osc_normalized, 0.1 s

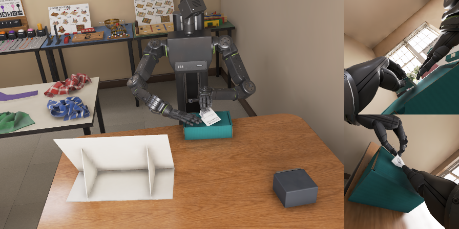R 654 -29 787, 15 38 -91, 34 85 41, 24, tips 48 87 62, 23 118 84, 3 128 86, -15 121 82, -33 100 75. L 607 55 853, 89 1 -46, -46 -1 -89, 0, tips 10 -35 103, 20 -42 102, 6 -44 102, -11 -62 102, -23 -63 92. Base. Camera 2151 17 1666, -88 -7 -47, -4 100 -8

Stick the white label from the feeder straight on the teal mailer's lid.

[-0.004, -0.025, 0.001, 0.000, 0.000, 0.000, 0.40, 0.000, 0.000, 0.000, -0.001, 0.006, -0.001, 0.000, 0.000, 0.000, 0.000, 0.000, 0.000, 0.000, 0.000, 0.000, 0.000, 0.000, 0.000, 0.000, 0.000, 0.000, 1.00, 0.000, 0.000, 0.000, 0.000, 0.000, 0.000, 0.000, 0.000, 0.000, 0.000, 0.000, 0.000, 0.000, 0.000, 0.000, 0.000, 0.000, 0.000]
